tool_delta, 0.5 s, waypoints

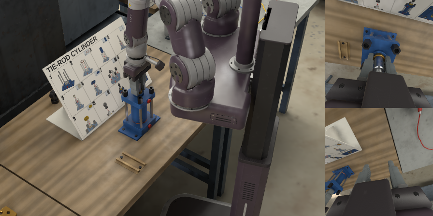R 25 1034 1699, 0 100 -1, 72 0 69, 46. L -84 1141 1349, 0 100 0, 57 -1 82, 28. Base. Camera 1321, 0 67 74, 100 0 0

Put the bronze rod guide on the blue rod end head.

R500500500 L500500501500500500511 B500500500
